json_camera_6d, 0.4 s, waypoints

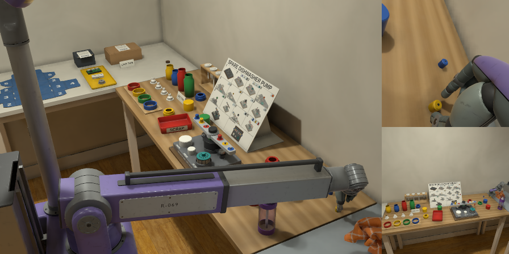R 507 266 1461, 4 86 50, 26 -49 83, 10, tips 15 28 122, 15 68 123, 6 36 87, -8 32 78, -18 32 70. Base. Camera 1856, -5 -86 -50
{"arm": {"position": [0.507, 0.266, 1.461], "rotation": [-0.965, -0.094, 0.247, 0.260, -0.495, 0.829], "gripper": 0.010, "thumb": [0.015, 0.028, 0.122], "index": [0.015, 0.068, 0.123], "middle": [0.006, 0.036, 0.087], "ring": [-0.008, 0.032, 0.078], "little": [-0.018, 0.032, 0.070]}, "base": [0.000, 0.000, 0.000]}

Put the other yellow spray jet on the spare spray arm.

{"arm": {"position": [0.508, 0.277, 1.468], "rotation": [-0.964, -0.094, 0.247, 0.261, -0.495, 0.829], "gripper": 0.000, "thumb": [0.015, 0.036, 0.122], "index": [0.015, 0.064, 0.123], "middle": [0.006, 0.036, 0.086], "ring": [-0.008, 0.031, 0.078], "little": [-0.018, 0.032, 0.071]}, "base": [0.000, 0.000, 0.000]}
